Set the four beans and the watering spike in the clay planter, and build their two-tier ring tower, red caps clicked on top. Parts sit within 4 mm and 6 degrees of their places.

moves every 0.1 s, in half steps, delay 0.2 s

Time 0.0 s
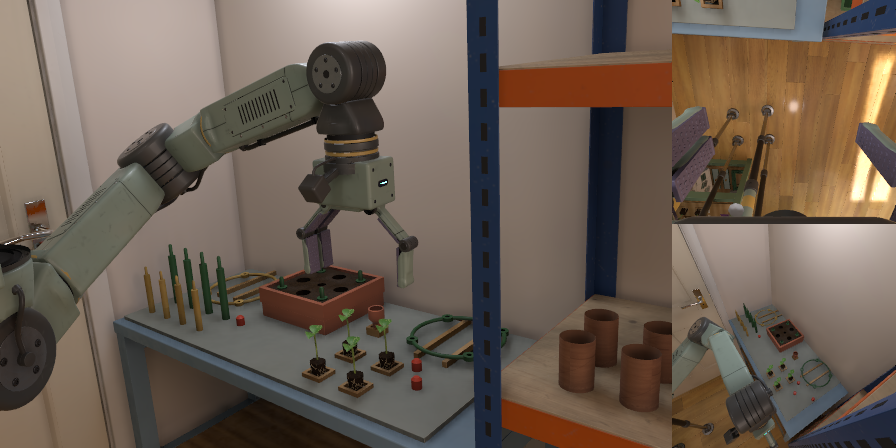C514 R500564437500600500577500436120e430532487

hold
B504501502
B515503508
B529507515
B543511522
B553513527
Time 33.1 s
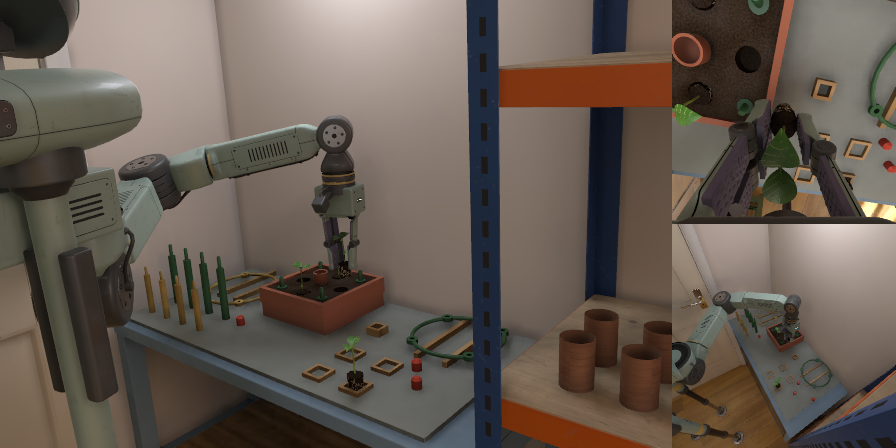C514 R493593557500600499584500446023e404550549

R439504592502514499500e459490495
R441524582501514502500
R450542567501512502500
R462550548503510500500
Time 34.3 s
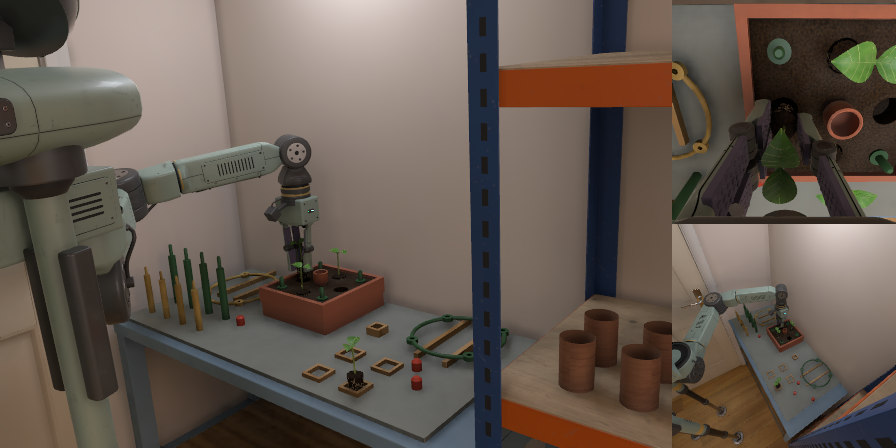C514 R472606587500600499573500431023e391555549

R500518500
R500524500
R500522500
R500514500
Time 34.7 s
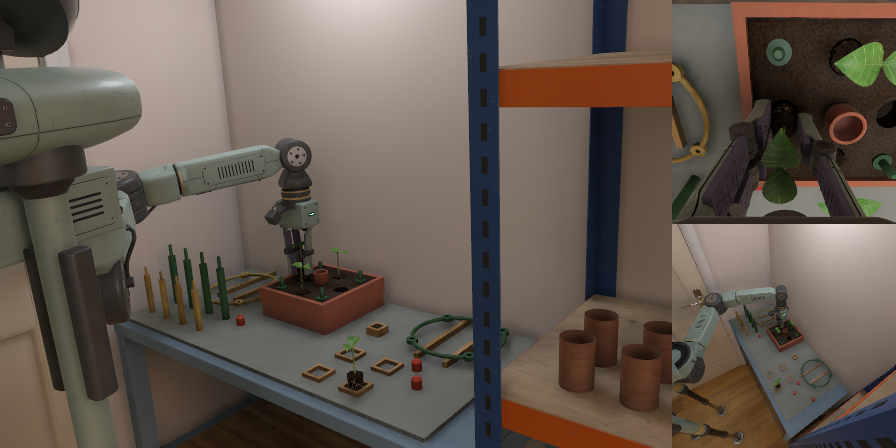C514 R472609587500600500573500431023e391557549

hold
R500502500
hold
hold
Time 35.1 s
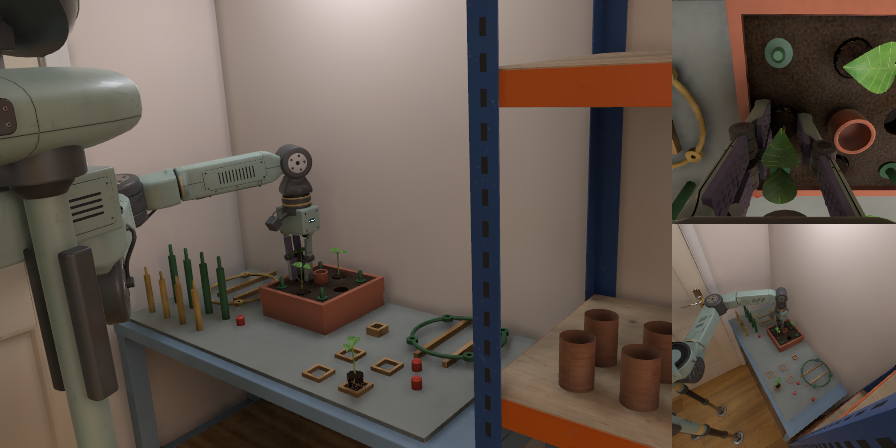C514 R472611587500600500573500431023e390558549

R500500500500500500508
hold
hold
hold
R500494500
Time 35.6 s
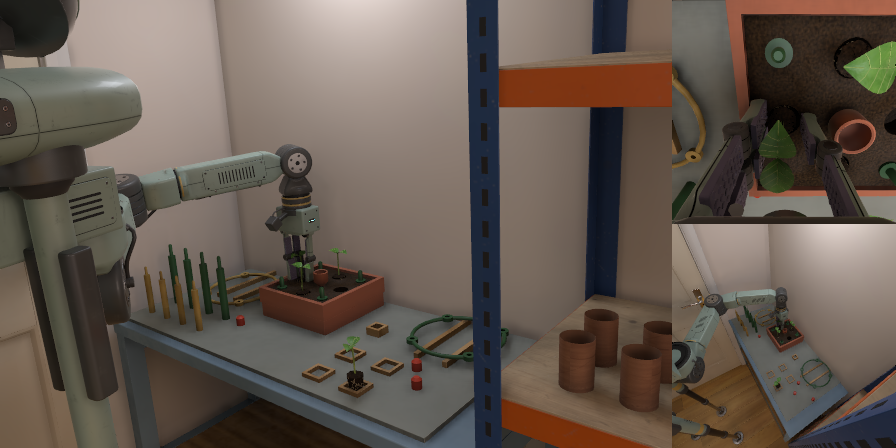C514 R472611587500600500573500431031e390558549

R500484500
R502464499
R500442497
R500420494500500500511
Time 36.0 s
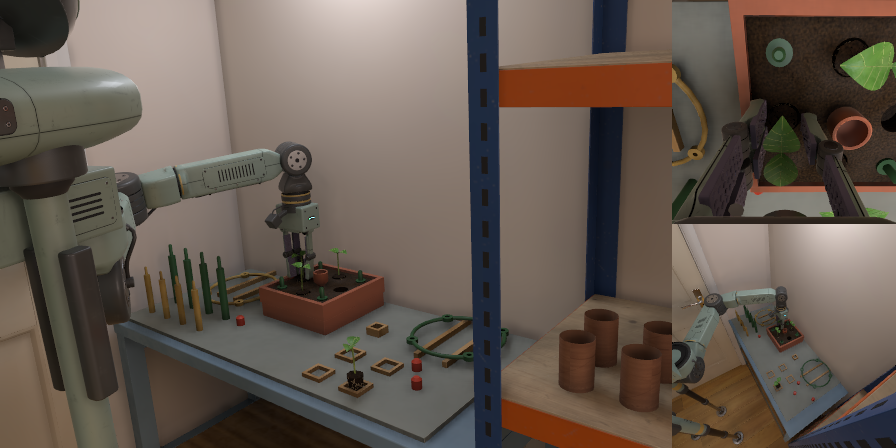C514 R472608587500600500573500431031e391556549

R502408493500498500500
R506410482500496500500
R508428464500494500500
R514458440500492500500
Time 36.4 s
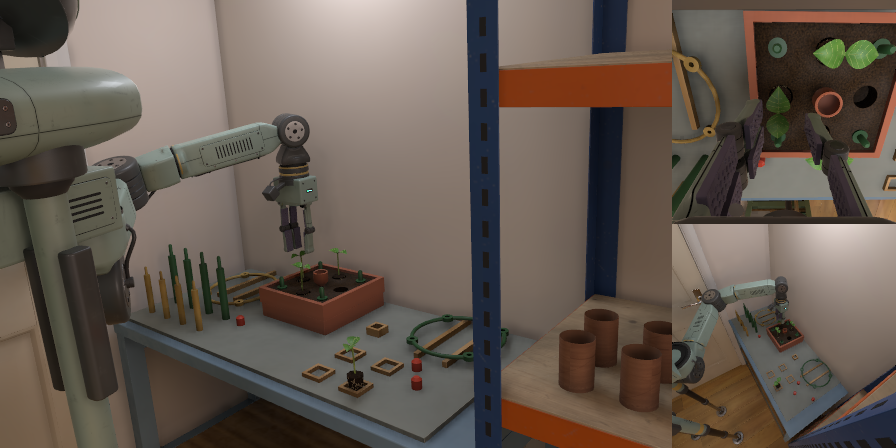C514 R473590585500600500574500432042e392547548

R519488421500490500500
R523506404500488500500
R526518396498486501500
R527524390498486501500
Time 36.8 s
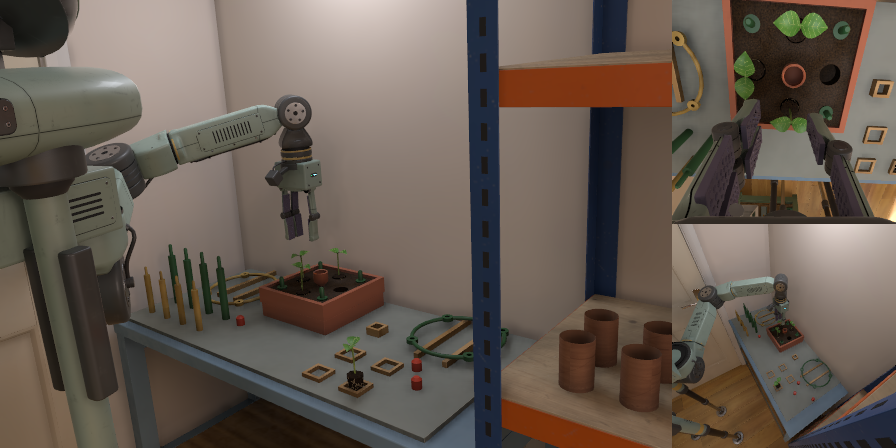C514 R476585572500600500578500437042e391543546

R528526389498486501500
R527524390499486498500
R527526387499484498500
R525524388497484500500
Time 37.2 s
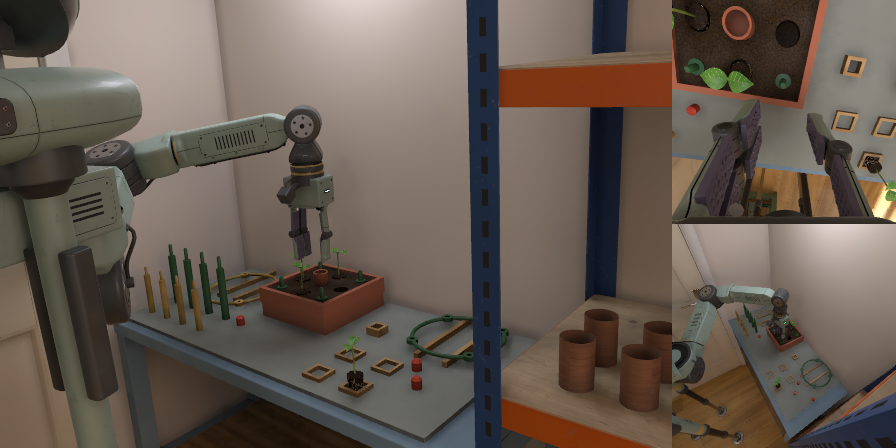C514 R483590546500600501584500446042e393542546

R528524389498486501500
R528526389498486501500
R527526387499486498500
R527524390499484498500e562502499
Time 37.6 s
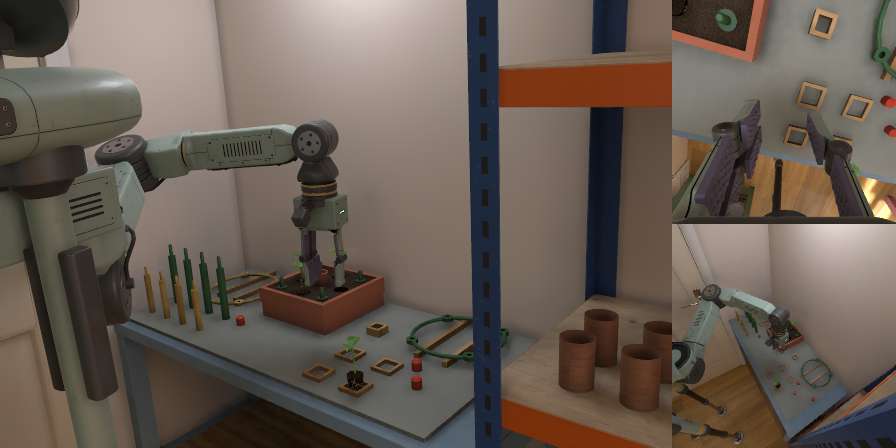C514 R488595523499600501590501456042e401539546

R527522393499484498500e572516501
R526522398497486500500e575516499
R522520412497490500500e566500491
R516516433500492500500e552494490
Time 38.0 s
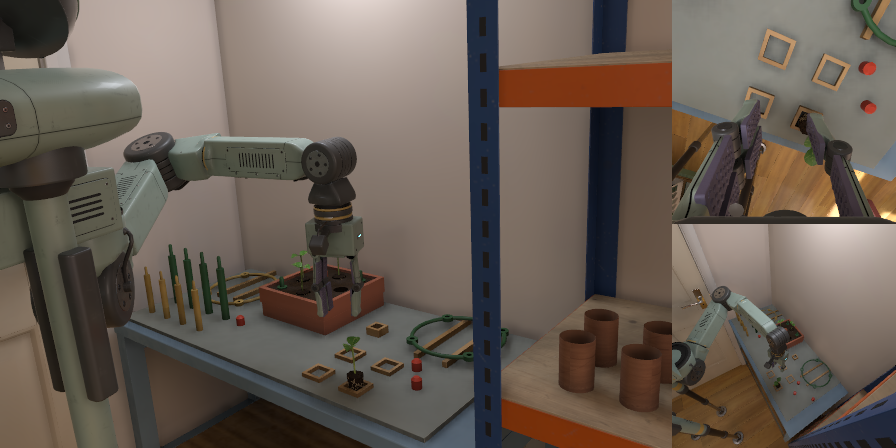C514 R494600500500600500594500466042e416540546

R510510457500494500500e535494491
R505506478
R502502490
hold
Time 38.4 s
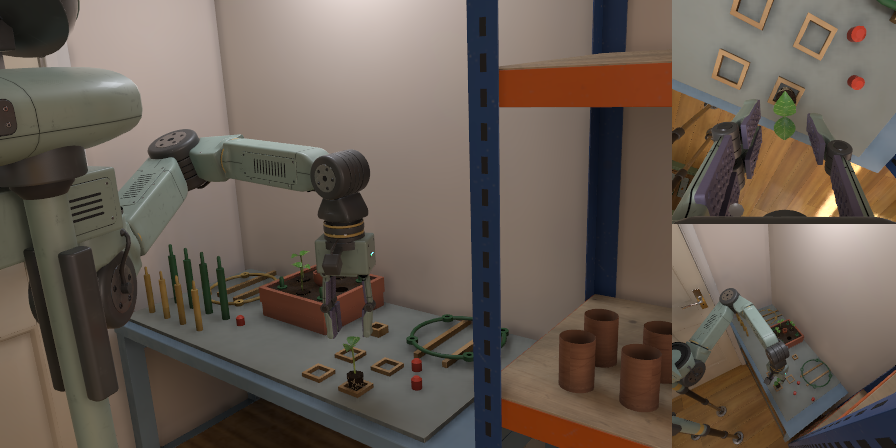C514 R496603490500600501595500470042e424539544

hold
hold
R500508500
R500518500
R501534502
